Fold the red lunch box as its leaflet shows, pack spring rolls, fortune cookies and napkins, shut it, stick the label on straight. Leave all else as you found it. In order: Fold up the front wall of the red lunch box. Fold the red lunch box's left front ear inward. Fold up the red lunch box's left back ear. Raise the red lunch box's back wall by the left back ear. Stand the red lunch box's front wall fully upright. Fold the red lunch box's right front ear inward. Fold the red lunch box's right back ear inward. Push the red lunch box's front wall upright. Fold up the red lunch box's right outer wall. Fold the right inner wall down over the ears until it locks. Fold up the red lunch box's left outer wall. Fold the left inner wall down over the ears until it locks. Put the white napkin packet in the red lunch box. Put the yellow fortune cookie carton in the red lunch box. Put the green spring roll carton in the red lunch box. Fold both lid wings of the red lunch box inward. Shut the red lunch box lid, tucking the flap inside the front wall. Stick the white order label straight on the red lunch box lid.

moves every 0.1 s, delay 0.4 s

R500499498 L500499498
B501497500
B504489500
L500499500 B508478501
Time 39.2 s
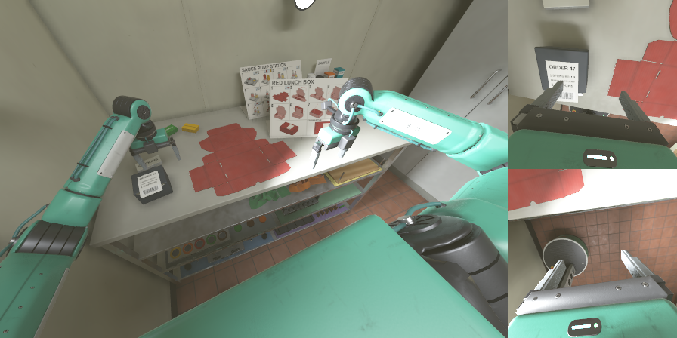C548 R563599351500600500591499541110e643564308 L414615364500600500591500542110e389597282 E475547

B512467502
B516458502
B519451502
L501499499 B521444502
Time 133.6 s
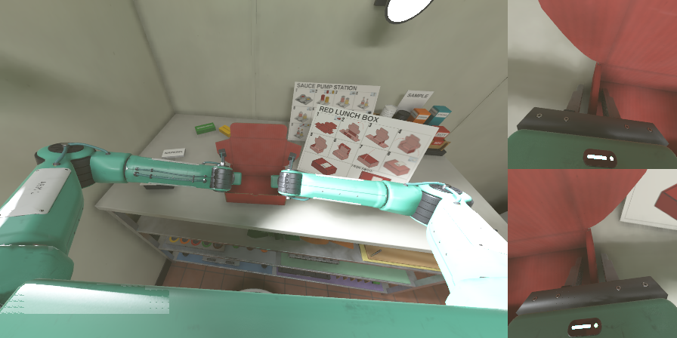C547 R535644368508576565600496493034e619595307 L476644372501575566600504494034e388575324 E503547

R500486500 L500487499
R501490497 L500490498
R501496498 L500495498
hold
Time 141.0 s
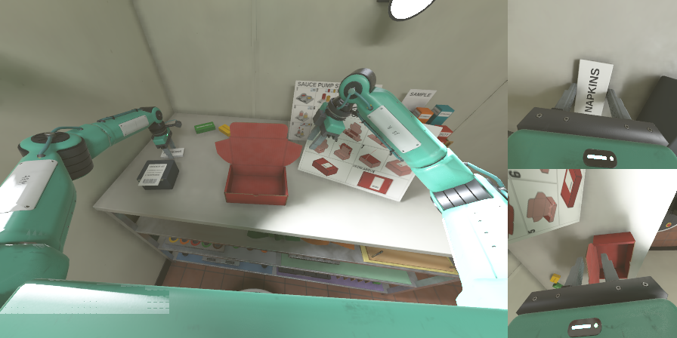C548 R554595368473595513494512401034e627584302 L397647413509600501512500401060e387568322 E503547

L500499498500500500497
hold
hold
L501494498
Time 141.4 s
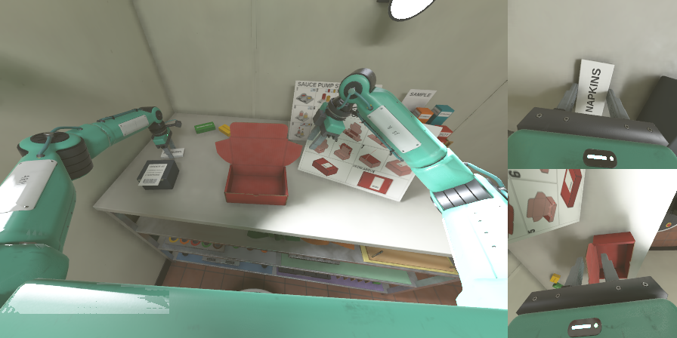C548 R554595368473595513494512401034e627584302 L398647413509600502512501401055e387568322 E503547

L501484498
L501471498
L500459498
L506455490500497501500e488477493
Re497501502 L518461474500491501500e476473483
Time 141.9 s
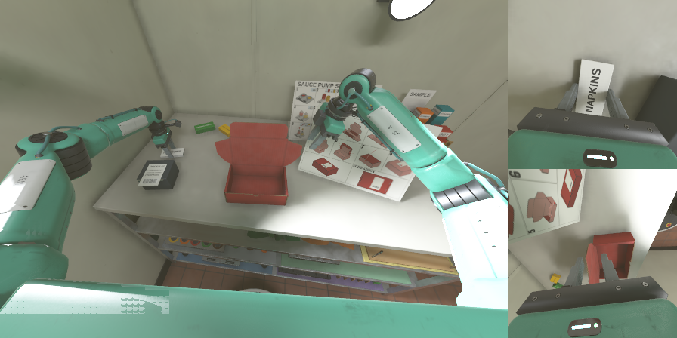C548 R554595368473595513494512401034e627584302 L398645413509600502512500401055e386566321 E503547

L526471459500487500500e469477476
L531479451499485500500e471483474
L534485449499483500500e477488478
L537488451499482500500e483490482
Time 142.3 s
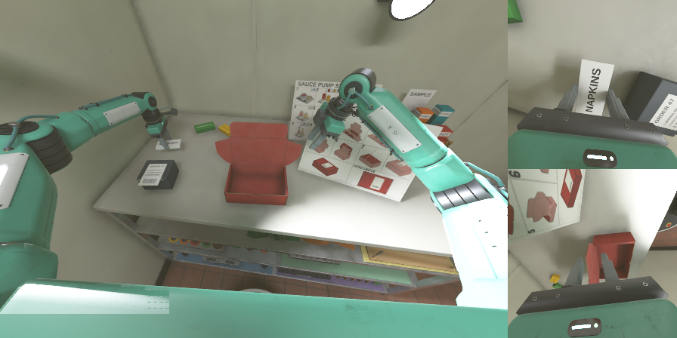C548 R554595368473596513494512401034e627584302 L400629410508600502516501401055e382559319 E503547

L540490452499482500500e488491486
L544490455499481500500
L547492459499480500500
L550494462499480500500
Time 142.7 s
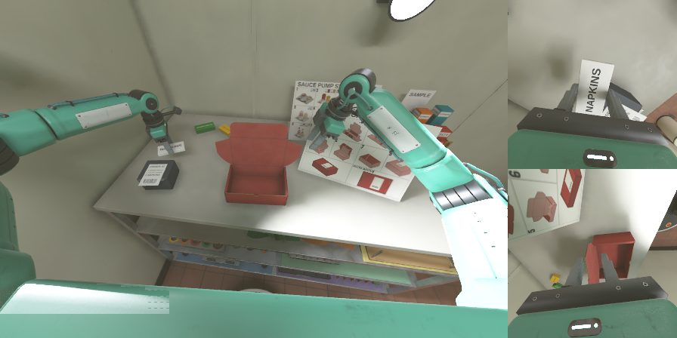C548 R554595368473595513494512401034e627585302 L413621390506600504538501408055e368551307 E503547

L553495465500479500500e514493514
L554496467500479500500e518493518
L555498471500479500500e524494523
L557500476500478499500e532494528
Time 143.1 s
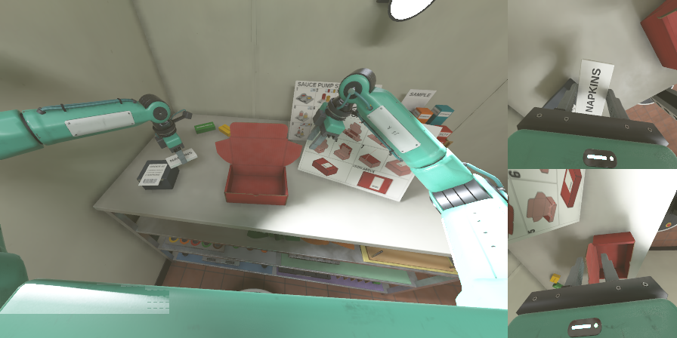C548 R554595368473595513494512401034e627585303 L432617372505600505563501422055e364547303 E503547

L558502482500478499500e539494531
L559504488500479500500
L560506494500480500500
L560508498501480499500
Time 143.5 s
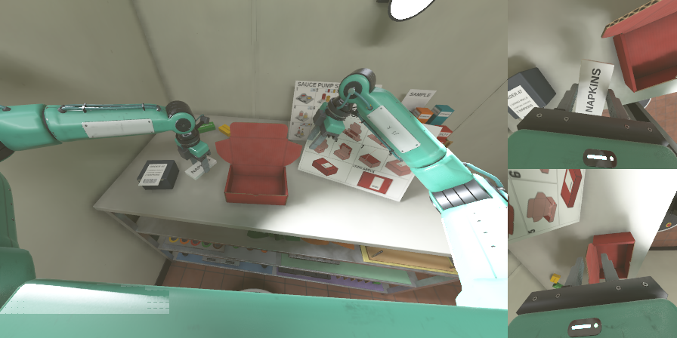C548 R554595368474596513494512401034e627585303 L455616359502600507584502446055e371544310 E503547

L557509500501482499500e554505526
L552510503501486499500e552505521
L542510505500491499500e542507515
L529509507
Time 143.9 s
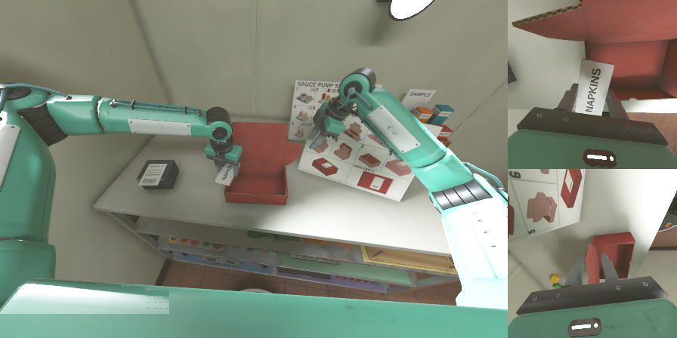C548 R554595368473595513494512401034e626585302 L484619355500600508598502479055e397543327 E503547

L515505506
L505503502
hold
L499499499501500500500
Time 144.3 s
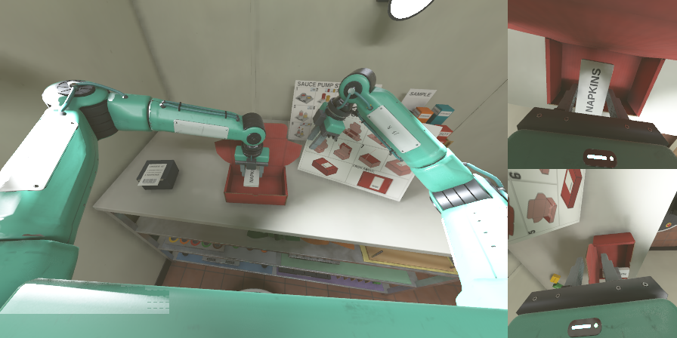C548 R553595368473595513494512401034e626585302 L502623356499600508600501493055e412544333 E503547

hold
L499499499
hold
hold
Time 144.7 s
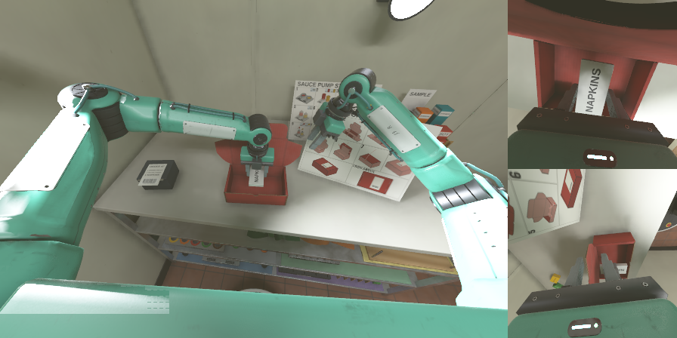C548 R554595368473595513494512401034e626585302 L505625358500600508600501493055e417546334 E503547

L498499500
L497499500
hold
hold
hold
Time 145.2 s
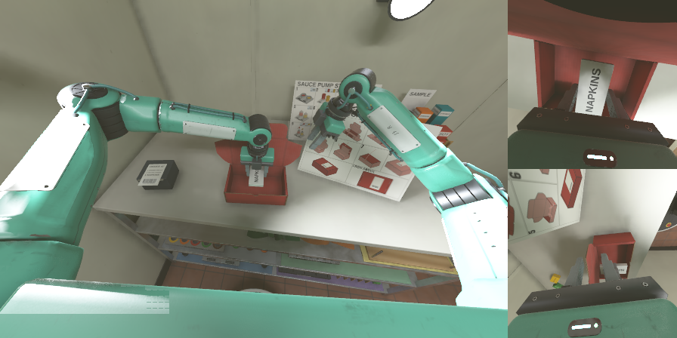C548 R554595368473595513494512401034e626585302 L504625358500600509600501493055e417546334 E503547

L501509499
L502520500
L501528500
L500531499
L499530498e506517502
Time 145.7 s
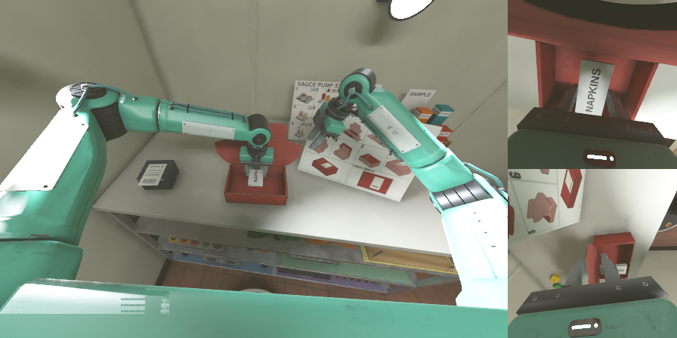C548 R554595368473595513494512401034e626585302 L504625358500600509600501493055e417547334 E503547

L499526498e505514502
L499519499e505511501
L499513499
L499505499
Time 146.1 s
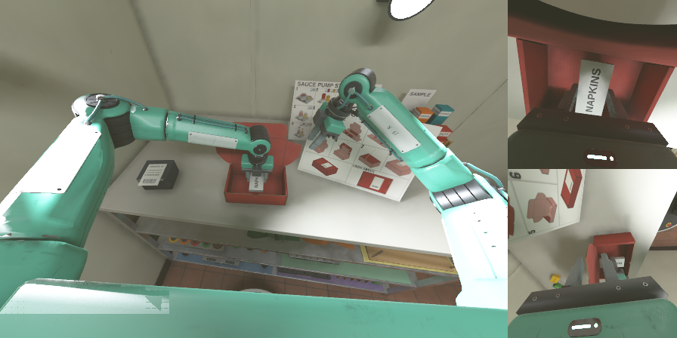C548 R554595368473595513494512401034e626585302 L505636358499600508600501493055e418553335 E503547

hold
hold
hold
hold
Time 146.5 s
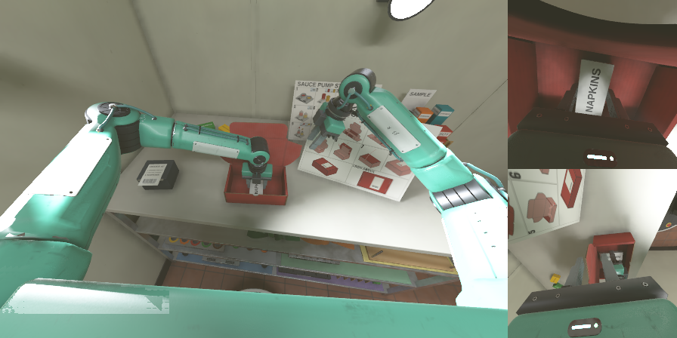C548 R554595368473595513494512401034e626585302 L505646358500600508600501493055e420557335 E503547

L500499499
hold
L500499499
hold
hold
L499499499500500500506
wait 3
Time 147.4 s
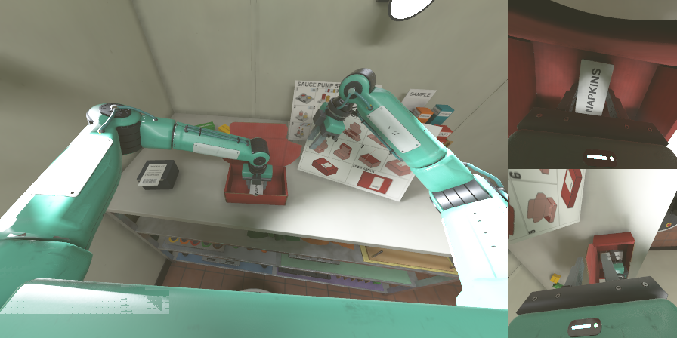C548 R554595368473595513494512401034e626585302 L505646358500600508600501493055e420558335 E503547

L499494499
L499484499
L500471499
L500458500
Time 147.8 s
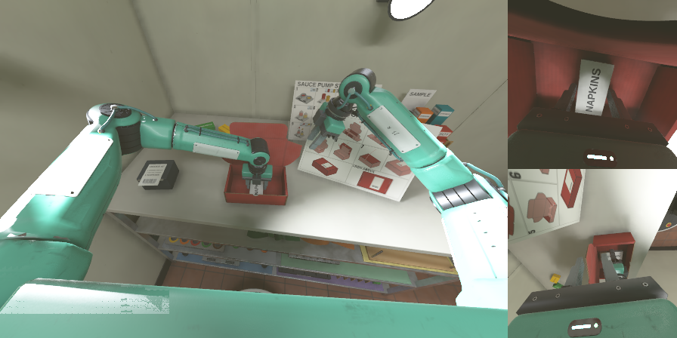C548 R554595368473595513494512401034e626585302 L505646358500600508600501493061e420558335 E503547

L490455500500498500500e488475496
L473462502500495500500e475477492
L456473503500492501500e464484488
L445484504500489501500e456491484
